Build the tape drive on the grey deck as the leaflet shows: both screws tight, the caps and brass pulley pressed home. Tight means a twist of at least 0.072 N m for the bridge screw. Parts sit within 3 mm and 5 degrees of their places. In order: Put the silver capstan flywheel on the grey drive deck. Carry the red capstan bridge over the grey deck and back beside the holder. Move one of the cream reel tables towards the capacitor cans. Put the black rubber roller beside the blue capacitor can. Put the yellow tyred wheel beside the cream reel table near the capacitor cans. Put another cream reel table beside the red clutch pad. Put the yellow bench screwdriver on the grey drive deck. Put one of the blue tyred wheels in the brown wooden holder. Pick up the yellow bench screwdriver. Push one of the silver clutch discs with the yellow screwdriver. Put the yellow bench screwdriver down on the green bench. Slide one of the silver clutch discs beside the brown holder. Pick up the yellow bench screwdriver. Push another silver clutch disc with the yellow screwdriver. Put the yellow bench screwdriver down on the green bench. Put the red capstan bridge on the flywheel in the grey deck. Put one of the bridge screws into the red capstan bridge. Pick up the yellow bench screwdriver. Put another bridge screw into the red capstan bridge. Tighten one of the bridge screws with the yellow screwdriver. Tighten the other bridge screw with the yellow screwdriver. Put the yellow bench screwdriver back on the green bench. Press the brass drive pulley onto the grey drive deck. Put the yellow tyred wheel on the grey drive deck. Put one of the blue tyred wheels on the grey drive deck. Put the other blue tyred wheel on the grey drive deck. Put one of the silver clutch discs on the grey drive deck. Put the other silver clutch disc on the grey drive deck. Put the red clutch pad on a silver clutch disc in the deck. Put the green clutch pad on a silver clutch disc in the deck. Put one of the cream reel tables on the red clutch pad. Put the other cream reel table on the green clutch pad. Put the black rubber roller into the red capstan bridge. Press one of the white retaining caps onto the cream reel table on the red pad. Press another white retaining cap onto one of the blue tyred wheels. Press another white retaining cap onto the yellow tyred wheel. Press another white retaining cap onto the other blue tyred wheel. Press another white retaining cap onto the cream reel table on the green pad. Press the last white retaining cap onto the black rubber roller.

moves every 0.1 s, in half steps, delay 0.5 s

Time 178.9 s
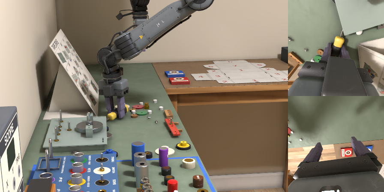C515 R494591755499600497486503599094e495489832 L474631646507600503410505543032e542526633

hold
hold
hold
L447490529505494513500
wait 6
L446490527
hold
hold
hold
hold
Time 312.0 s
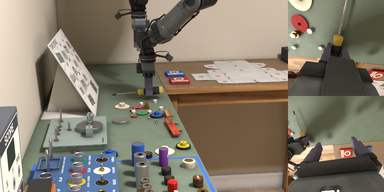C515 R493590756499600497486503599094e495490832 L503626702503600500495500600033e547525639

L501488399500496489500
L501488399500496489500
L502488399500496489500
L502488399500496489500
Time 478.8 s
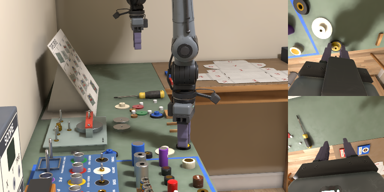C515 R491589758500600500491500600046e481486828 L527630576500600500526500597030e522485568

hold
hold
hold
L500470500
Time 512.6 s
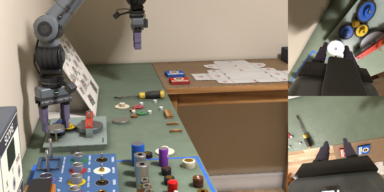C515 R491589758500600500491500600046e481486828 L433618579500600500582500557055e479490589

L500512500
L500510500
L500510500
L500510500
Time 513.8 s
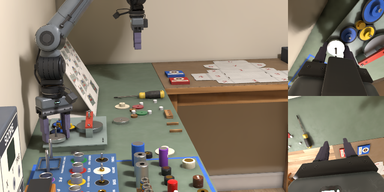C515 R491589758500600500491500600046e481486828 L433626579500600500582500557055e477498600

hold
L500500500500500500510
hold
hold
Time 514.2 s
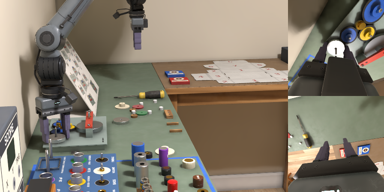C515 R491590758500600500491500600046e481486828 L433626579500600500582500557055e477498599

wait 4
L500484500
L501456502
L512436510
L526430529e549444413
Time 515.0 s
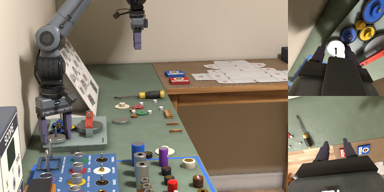C515 R491590758500600500491500600046e481486828 L433626579500600500582500557065e477498600

L541444553502500499503
L552468570
L561488582
L566498584
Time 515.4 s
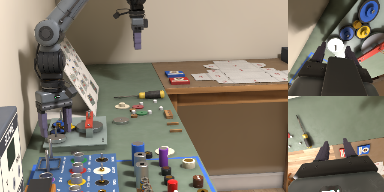C515 R491590758500600500491500600046e481486828 L433619579500600500582500557065e478493592

L565500582
L564500580
L564500580
L566500578
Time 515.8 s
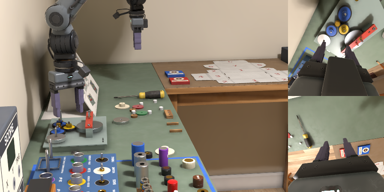C515 R491590758500600500491500600046e481486828 L445609594500600500582500557065e491483575

L564498579e507514506
L564500579e502516510
L557510572
L549526563
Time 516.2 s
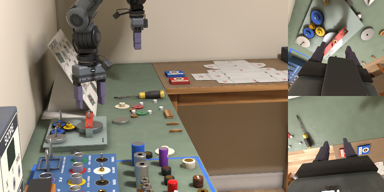C515 R491590758500600500491500600046e481486828 L458608610500600500582500557068e495484574

L536540544
L519550523
L507546508
L503532501
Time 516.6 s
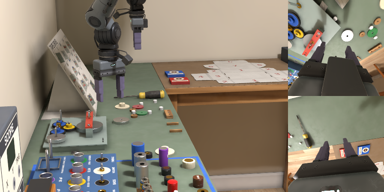C515 R491590758500600500491500600046e481486828 L472609627500600500582500557068e497487575

L500516500
L500506500
L498502501
hold
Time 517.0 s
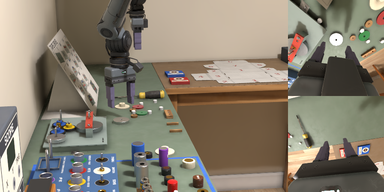C515 R491590758500600500491500600046e481486828 L479619635500600500582500557068e497496582

L500500500
hold
hold
L498522501
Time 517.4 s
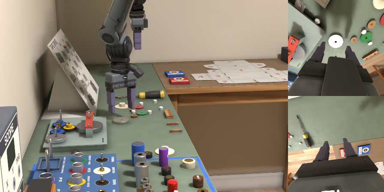C515 R491590758500600500491500600046e481486828 L479621635500600500582500557068e497497583

L496542501
L499542503
L498532501e491516521
L500522500
L498512501
L500506500
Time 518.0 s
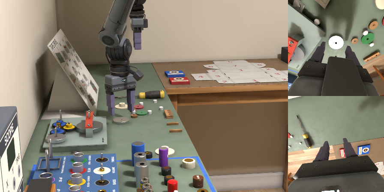C515 R491590758500600500491500600046e481486828 L479626635500600500582500557068e497500586

hold
hold
L500500500500500500460
L500500500500500500460
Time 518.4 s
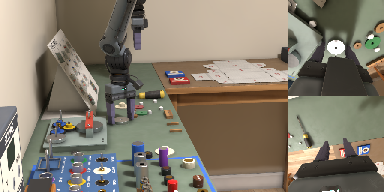C515 R491590758500600500491500600046e481486828 L478631635500600500582500557068e496502589

L500500500500500500460
L500500500500500500460
L500500500500500500490
L500500500500500500490
L500500500500500500490
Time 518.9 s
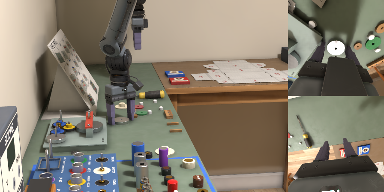C515 R491590758500600500491500600046e481486828 L478632635500600500582500557068e496503589

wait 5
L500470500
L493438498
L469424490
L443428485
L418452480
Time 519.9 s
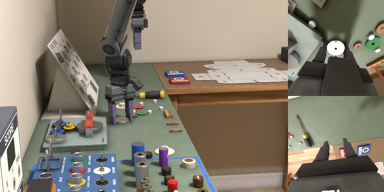C515 R491590758500600500491500600046e481486828 L478632635500600500582500557055e496503589

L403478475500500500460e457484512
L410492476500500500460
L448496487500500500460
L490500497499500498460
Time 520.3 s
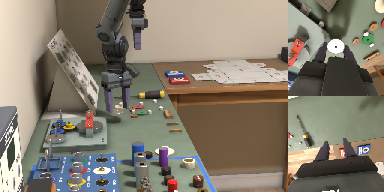C515 R491590758500600500491500600046e481486828 L474618634500600500582500557056e496497583

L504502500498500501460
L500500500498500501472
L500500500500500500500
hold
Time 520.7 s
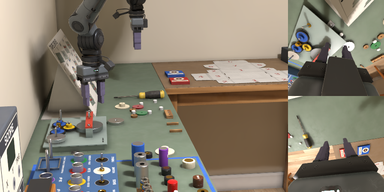C515 R491590758500600500491500600046e481486828 L455613629500600500582500557045e489492584

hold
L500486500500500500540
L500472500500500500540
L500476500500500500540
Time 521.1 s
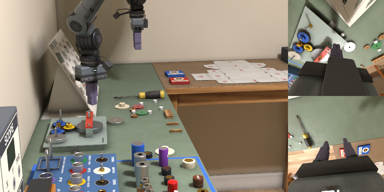C515 R491590758500600500491500600046e481486828 L455613629500600500582500557000e488493585

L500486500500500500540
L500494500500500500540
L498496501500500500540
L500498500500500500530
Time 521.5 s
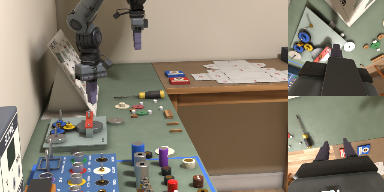C515 R491590758500600500491500600046e481486828 L455610629500600500582500557000e488491583

L500500500
hold
hold
L515508505500484500500
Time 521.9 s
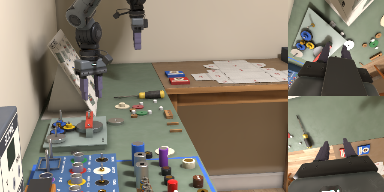C515 R491590758500600500491500600046e481486828 L455608629500600500582500557055e488490582

L531518508500468500500
L547526510500454500500
L552530513500446500497
L554530512500446500500
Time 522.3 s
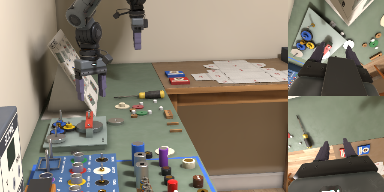C515 R491590758500600500491500600046e481486828 L455608629500600500582500557071e488490582

L549526511500450500500
L540522509500458500500e524514502
L530520506500468500500e516510503
L517518504500480500500
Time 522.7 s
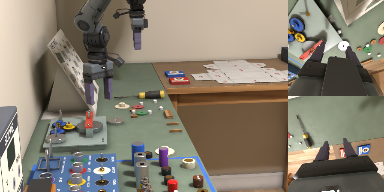C515 R491590758500600500491500600046e481486828 L464614631500600500559500581071e495495582

L507516502
L500510500501498502500
hold
hold
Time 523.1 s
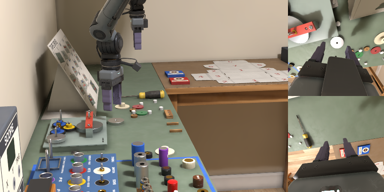C515 R491590758500600500491500600046e481486828 L472618633500600500532500595068e500498583

hold
hold
L502522499
L503542501
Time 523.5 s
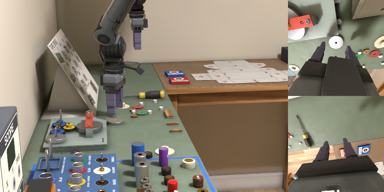C515 R491590758500600500491500600046e481486828 L474621634499600500525500597068e501499584

L503542503
L500532500
L499522498
L502512499
L500506500
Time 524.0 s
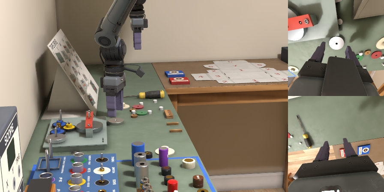C515 R491590758500600500491500600046e481486828 L474625633500600500526500597068e501500584

L500504500
hold
hold
L500500500499500498460
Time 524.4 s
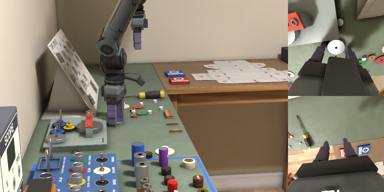C515 R491590758500600500491500600046e481486828 L474631634500600500526500597068e501504589

L500500500499500498460
L498500501500500500460
hold
hold
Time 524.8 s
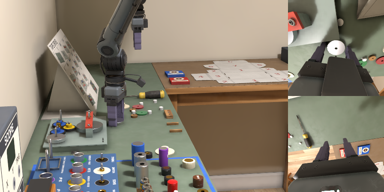C515 R491590758500600500491500600046e481486828 L474632634499600500526500597068e501505589

L500500500500500500460
L500500500500500500490
L500500500500500500490
L500500500500500500490
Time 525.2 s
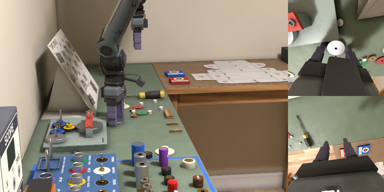C515 R491590758500600500491500600046e481486828 L474632634500600500526500597056e501505590

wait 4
L500468500
L493438498500502500500e497466465
L470424490500512500500e484458463
L446426486500524500500
L423450482500534500500
L406478478500542500500
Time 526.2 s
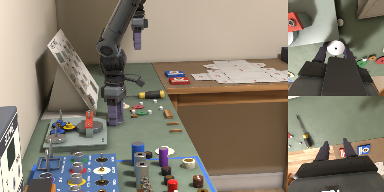C515 R491590758500600500491500600046e481486828 L474629634500600500526500597055e501504588

L397492477500544500500
L396494475499544498500
L405494476500542500500e439486531
L413494479500538500500
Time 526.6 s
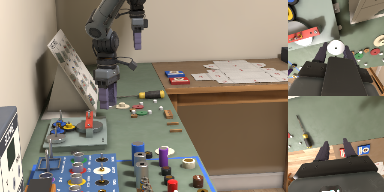C515 R491590758500600500491500600046e481486828 L463615631500600500542500591055e496496582

L432496483500530500500
L449500489500522500500
L469508492498514501500
L488512496
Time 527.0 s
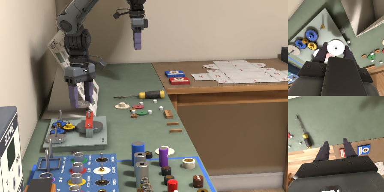C515 R491590758500600500491500600046e481486828 L443613626500600500567500575055e486494587

L497510499
hold
hold
hold
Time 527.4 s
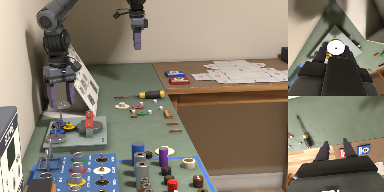C515 R491590758500600500491500600046e481486828 L429613623501600500581500558055e475493595

L502500499500502500500
hold
hold
hold
L500500500
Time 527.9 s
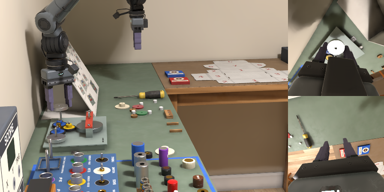C515 R491590758500600500491500600046e481486828 L429615623500600500582500558055e475493596

L502502499
L503506501
L501508502
L500510500
L499510498
L500512500
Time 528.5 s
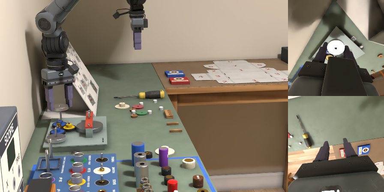C515 R491590758500600500491500600046e481486828 L429615623500600500582500557055e475493596

L500512500
L500510500
L500510500
L500510500
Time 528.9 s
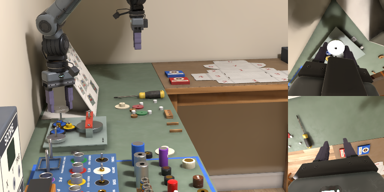C515 R491590758500600500491500600046e481486828 L429617623500600500582500557055e475494597

L500510500
L500510500
L500510500
L500512500
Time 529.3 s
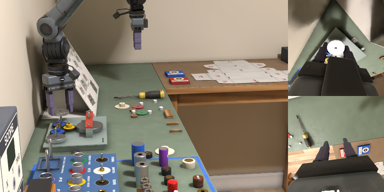C515 R491590758500600500491500600046e481486828 L429620623500600500582500557055e475496600

L500512500
L500510500
L500510500
L500510500
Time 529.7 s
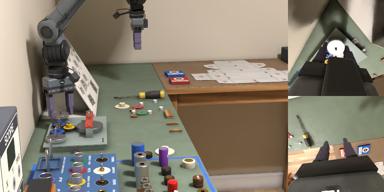C515 R491590758500600500491500600046e481486828 L429622623500600500582500557055e475497602

L500510500
hold
hold
L501500502
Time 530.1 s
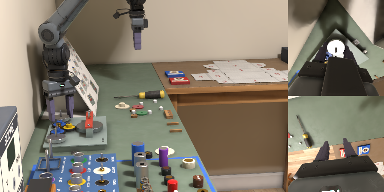C515 R491590758500600500491500600046e481486828 L429624623500600500582500557055e475498603

hold
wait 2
L500500500500500500510
hold
hold
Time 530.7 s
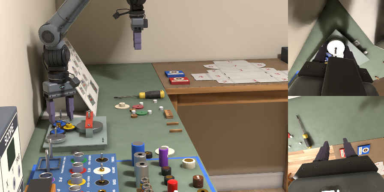C515 R491590758500600500491500600046e481486828 L429625623500600499582500557055e475499605

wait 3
L500496500
L500474500
L503450501502496499500
L519436516502486499500
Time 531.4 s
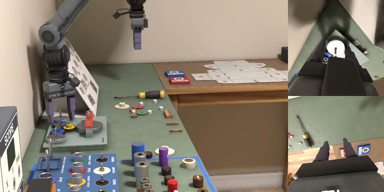C515 R491590758500600500491500600046e481486828 L429625623500600499582500557065e475499605

L544438537500474500491
L564464555500460500500
L576496565500452500500
L581514572500448500500e533528503
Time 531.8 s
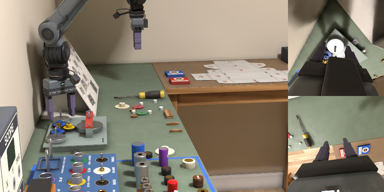C515 R491590758500600500491500600046e481486828 L429619623500600500581500558065e476496599

L581516572500448500500
L578514571502448499500
L580514570502448499500
L580514570500450500500
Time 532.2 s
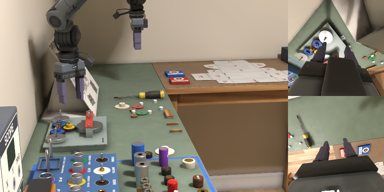C515 R491590758500600500491500600046e481486828 L442611634500600500562500578056e484496591

L579514573500450500500
L580514570500448500500e542536527
L577514569500450500500e542534527
L573512562500454500500e545532528
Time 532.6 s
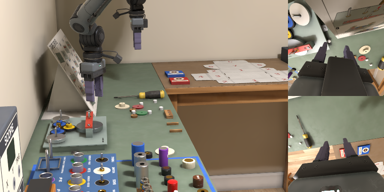C515 R491590758500600500491500600046e481486828 L457614647500600500531500595056e489501592

L564510557500458500500e542528527
L552510547500466500500e534522523
L541510536500474500500e526516518
L525510521500484500500
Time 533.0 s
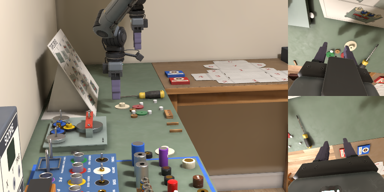C515 R491590758500600500491500600046e481486828 L475617663500600500492500600056e499510598

L510514509500492500500
L503510503
L503504501
hold
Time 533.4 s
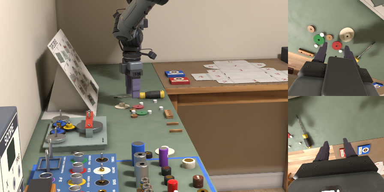C515 R491590758500600500491500600046e481486828 L489619675500600500463500593056e508516604

hold
hold
L503502503502488499500
L506508504502476499500
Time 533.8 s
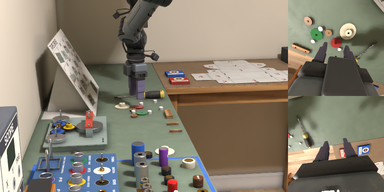C515 R491590758500600500491500600046e481486828 L491622677500600499457501590056e510518606

L508524503500476500500
L503536503501482502500
L501538502
L500532500
L500520500
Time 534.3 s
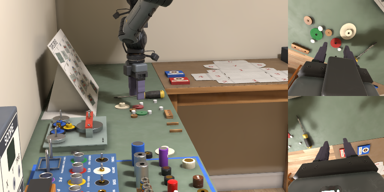C515 R491590758500600500491500600046e481486828 L491622677500600500454500589056e511518606

L500512500
L500506500
L500502500
L500502500
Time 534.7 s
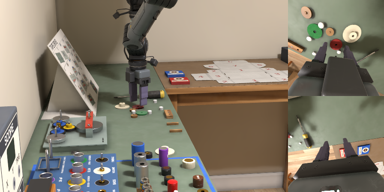C515 R491590758500600500491500600046e481486828 L493630678500600501443499582056e513520610

L500502500500500500460
L500502500500500500460
L500502500500500500460
L499502503500500500460
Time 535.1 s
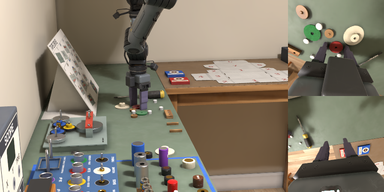C515 R491590758500600500491500600046e481486828 L493632678500600501443499582056e513521611

L499502503500500500490
L501502502500500500490e493500498
L501502502500500500490e493498498
hold
hold
